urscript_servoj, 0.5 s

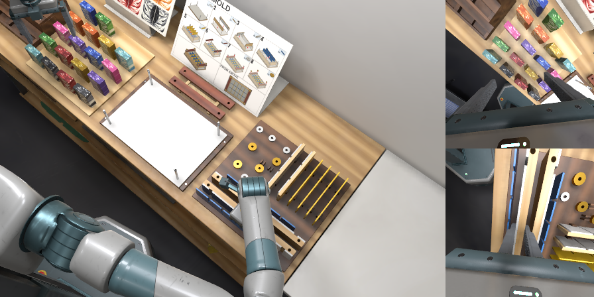R joints 19 90 -36 121 -100 75 -46, 398 -524 60, 0 0 -100, 98 -21 0, 22. L joints 91 51 -82 103 -87 98 -88, 599 306 223, -1 0 -100, 64 -76 0, 128. Torso joints 758. Camera 45 -619 1379, 36 19 -91, 47 -88 0
servoj([0.3306, 1.5641, -0.6307, 2.1085, -1.7375, 1.3147, -0.8007]) # right
rq_move(212) # right
servoj([1.5917, 0.8849, -1.4356, 1.7916, -1.5210, 1.7140, -1.5296]) # left
rq_move(0) # left
set_torso([0.758])

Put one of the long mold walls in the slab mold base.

servoj([0.5926, 1.3862, -0.5121, 2.1541, -1.6554, 1.7258, -0.6904]) # right
rq_move(255) # right
servoj([1.5921, 0.8834, -1.4357, 1.7883, -1.5207, 1.7147, -1.5313]) # left
